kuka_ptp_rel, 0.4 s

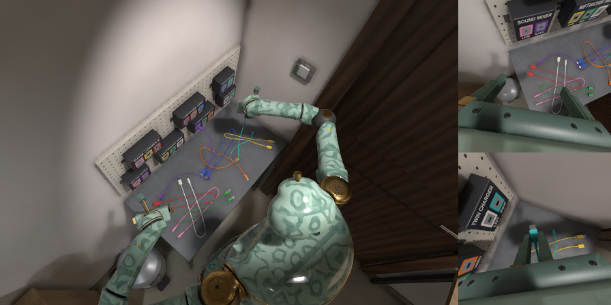R joints 91 50 -93 92 87 -99 120, 584 -362 1030, 37 -34 -87, -69 -73 -1, 15. L joints 72 72 -69 136 89 -86 69, 425 254 1061, 47 -18 -87, -35 -94 0, 110. Torso joints 379. Base. Camera 103 288 2103, 29 -36 -89, -63 -77 11

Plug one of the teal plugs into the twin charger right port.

R: PTP_REL {A1 11.77, A2 2.40, A3 3.85, A4 6.98, A5 13.45, A6 -6.64, A7 -13.58}
R: GRIP(0.0)
L: PTP_REL {A1 0.16, A2 0.07, A3 0.08, A4 0.11, A5 0.22, A6 -0.13, A7 0.07}
SET_torso({t1 -0.9})
